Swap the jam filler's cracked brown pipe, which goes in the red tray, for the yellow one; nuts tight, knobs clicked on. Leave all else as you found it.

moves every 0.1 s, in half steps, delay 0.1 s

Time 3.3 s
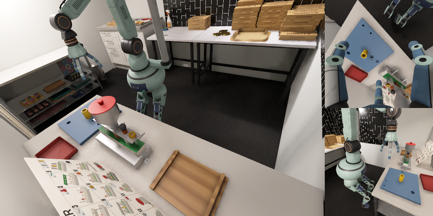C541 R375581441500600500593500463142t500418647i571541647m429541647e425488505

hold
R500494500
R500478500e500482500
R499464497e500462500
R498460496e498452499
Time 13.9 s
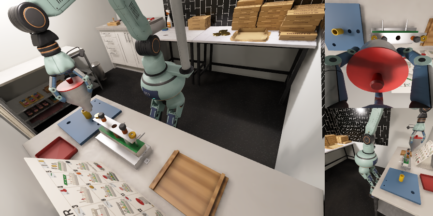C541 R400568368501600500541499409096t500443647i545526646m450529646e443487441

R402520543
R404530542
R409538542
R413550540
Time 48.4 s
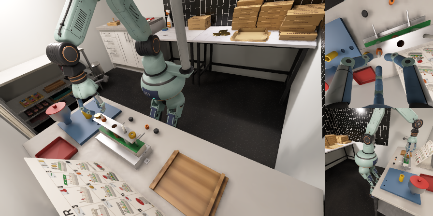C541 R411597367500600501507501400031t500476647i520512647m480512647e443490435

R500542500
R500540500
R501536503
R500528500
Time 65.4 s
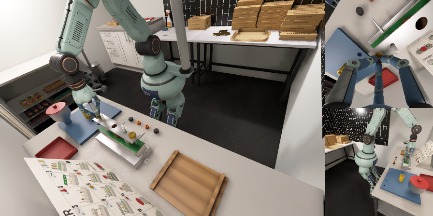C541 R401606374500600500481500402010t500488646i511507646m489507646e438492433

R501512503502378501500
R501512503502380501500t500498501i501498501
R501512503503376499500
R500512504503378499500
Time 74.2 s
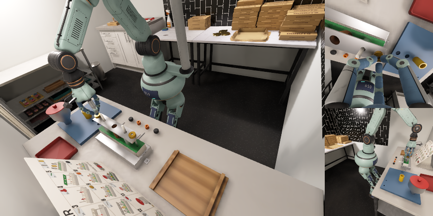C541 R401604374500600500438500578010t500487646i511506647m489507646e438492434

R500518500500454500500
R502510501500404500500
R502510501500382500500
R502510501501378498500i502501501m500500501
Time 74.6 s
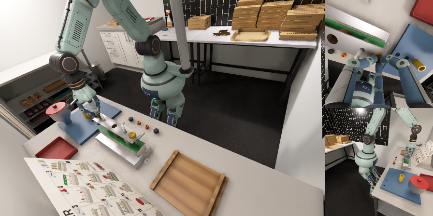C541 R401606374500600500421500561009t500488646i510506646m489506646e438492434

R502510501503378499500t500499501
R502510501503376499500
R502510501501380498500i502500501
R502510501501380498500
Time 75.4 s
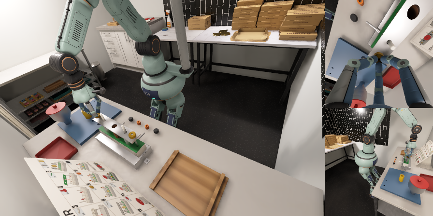C541 R401605374500600499458500409008t500488646i510507646m490506646e438492433

R501510503503378499500t500497502i503498501
R501510503503376499500
R501510503501378498500t500497502
R501510503500378500500i503498502
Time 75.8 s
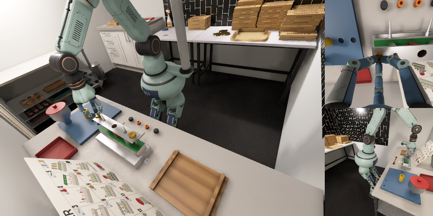C541 R401605374500600500546500411009t500488646i511507646m489506646e438492433

R501510503500376500500t500496502
R501512503503380499500
R499512502503380499500m499501501
R499512502500376500500i504499501
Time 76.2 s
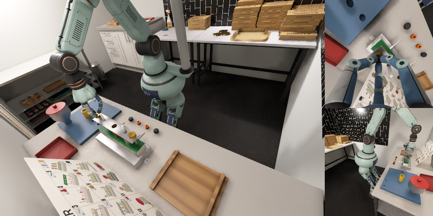C541 R401605374500600500598500480009t500488647i510506647m488506647e438492434

R499512502500380500500t500496501
R499510502500386500500m500502501
R499498502501426498500t500495502
R499488502501480498500i504500502
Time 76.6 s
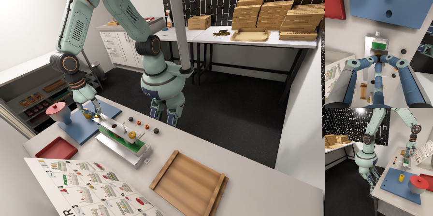C541 R401605374500600499578501562009t500487646i511505646m488505646e438492434

R498486499500544500500t500498501i501501501
R500492500501592503500t500503499i498501500m500500499
R500500500502616501500i497501498m500499499
R500502500500620500500i498501499
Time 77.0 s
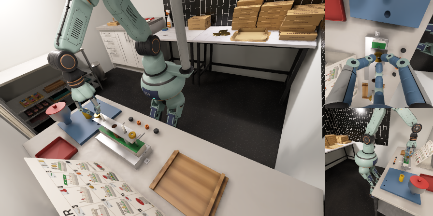C541 R401603374500600500590500543014t500484648i513506648m488507647e438491435

R497500501500618500500i499500499
R500500500500620500500
R500500500500620500500
R500500500500618500500
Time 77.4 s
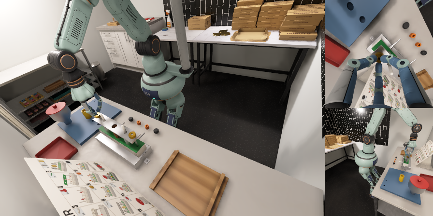C541 R401603374500600500594500466011t500486647i511506647m488506646e438492435

R500500500500620500500
R500500500500620500500
R500500500500618500500
R500500500500622500500
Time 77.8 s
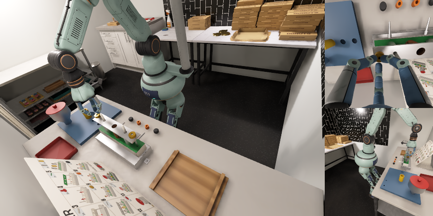C541 R401603374500600500522500402010t500486647i511506646m488506646e438491435

R500500500500620500500
R500500500500620500500
R500502500500618500500
R500502500500618500500
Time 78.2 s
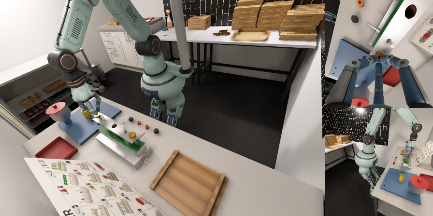C541 R401603374500600500436500423010t500486647i511506646m488506646e438491435

R500500500500620500500
R500500500500622500500
R500500500500620500500
R500500500500620500500
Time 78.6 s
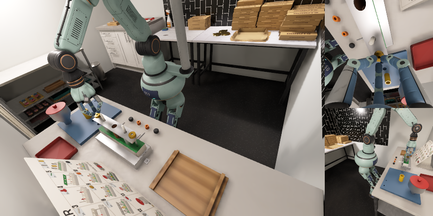C541 R401603374500600500400500502010t500486647i511506646m488506646e438492435

R500500500500620500500
R500500500500612500500
R500500500500572500500
hold
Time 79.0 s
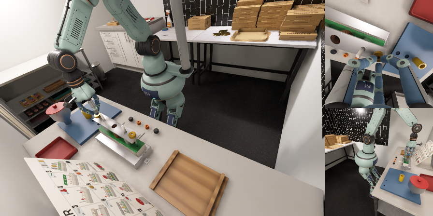C541 R401603374500600500437500578010t500486647i511506646m488506646e438492435

hold
hold
R500512500502500501500
R502524501502492501500
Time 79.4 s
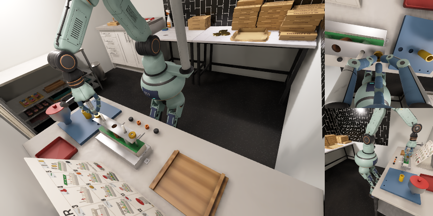C541 R401603374500600500446500584010t500486647i511506646m488506646e438492435

R500520500500450500500
R499512502500406500500
R499510502500384500500m501500500
R499510502500380500500
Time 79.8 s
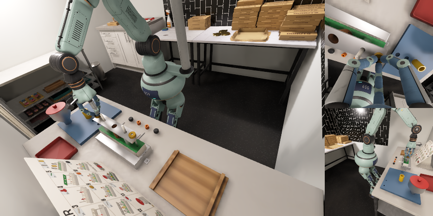C541 R401605374500600500420500560010t500488646i511506646m488506646e438492434

R499510502503378499500
R500510500502376501500i500500501m501500501
R502510501500380500500i500500501
R501510503500380500500
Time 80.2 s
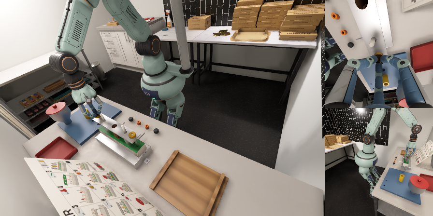C541 R401605374500600500403500474009t500488646i511506646m489507646e438492434

R499512502503380499500
R502512501503378499500
R502512501501380498500
R501512503501380498500t500498500
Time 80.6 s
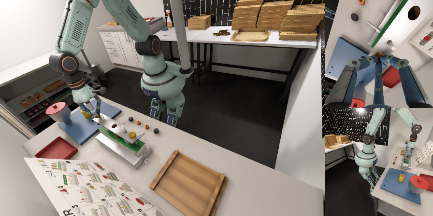C541 R401605374500600500460500408009t500488646i511507647m489506647e438492434

R501512503502380501500i501499500
R501512503502378501500t500498501
R501512503503378499500
R501510503503380499500m500502501
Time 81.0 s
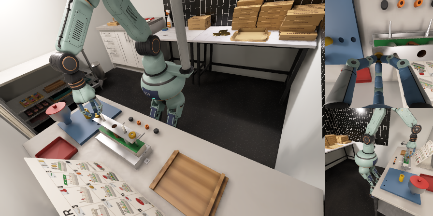C541 R401605374499600499547500412010t500487646i511507646m489506647e438492434

R501510503501378498500
R500512504501380498500i501499501
R500512504503380499500m500502500
R501510503502378501500
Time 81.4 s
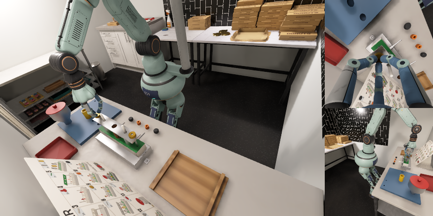C541 R401605374500600499596500470010t500487646i511506646m489506647e438492434

R501510503500380500500
R501508503501386498500i502499501
R501498503503428499500
R500488500502482501500i503500501
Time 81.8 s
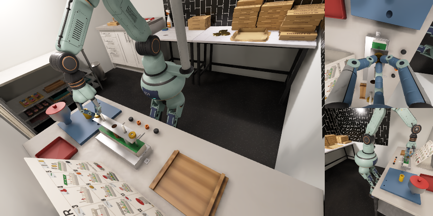C541 R401605374500600499577500564009t500487647i510506646m489507646e438492434

R500486500500544500500i501501500m500499500
R499492502500594500500t500501499
R497500501500616500500i499501499
R498502499500618500500
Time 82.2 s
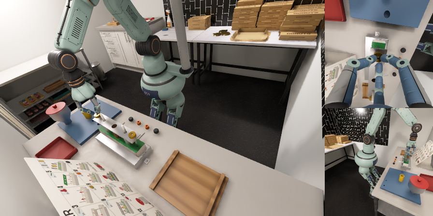C541 R401603374500600500591500542011t500486647i512506647m489507646e439491435

R500500500500620500500
R500500500500620500500
R500500500500620500500
R500500500500622500500
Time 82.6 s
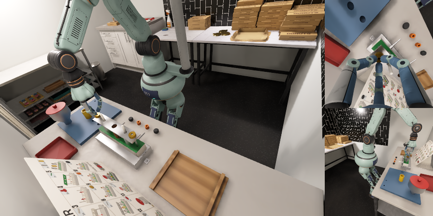C541 R401603374500600500590500456010t500487646i511506646m489507646e438491435

R500500500500618500500
R500500500500620500500
R500500500500622500500
R500500500500622500500
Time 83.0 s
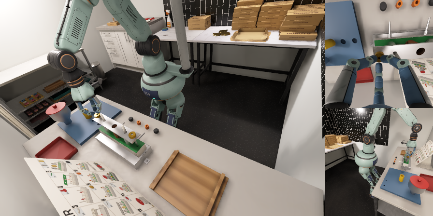C541 R401603374500600500522500402010t500487646i511506646m489507646e438491435

R500500500500620500500
R500500500500616500500
R500502500500618500500
R500502500500622500500
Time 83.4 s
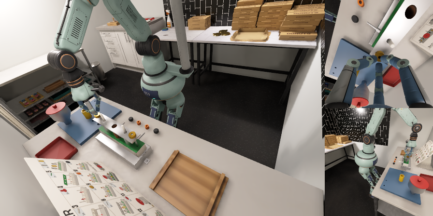C541 R401603374500600500437500422010t500487646i511506646m489507646e438491435

R500500500500620500500
R500500500500620500500
R500500500500618500500
R500500500500620500500
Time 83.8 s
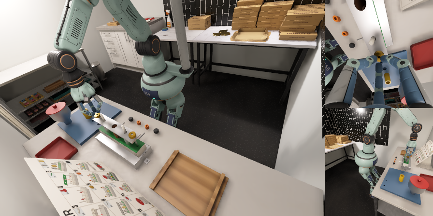C541 R401603374500600500400500501010t500487646i511506646m489507646e438491435

R500500500500620500500
R500502500502612501500
R502512501502570501500
R500522500499518502500
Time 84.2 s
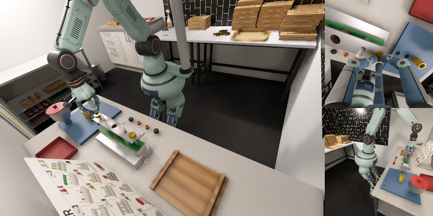C541 R401603374500600500437500578010t500487646i511506646m489507646e438492434

R500518500499454502500
R500510500500406500500
R500510500501382498500t500503499i496498498m504498498
R500510500501378498500t500507497i490494495m510494495
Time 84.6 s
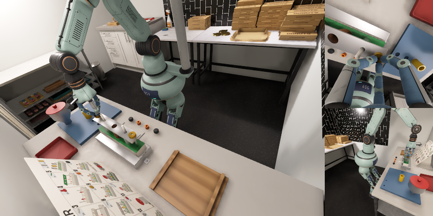C541 R401605374500600500420500560010t500487646i511507646m489507646e438492434

R500510500500380500500t500511494i485491491m515491491
R500508500500376500500t500509495
R499504502500378500500t500494504i505503503m495503503
R499504502500378500500t500494503
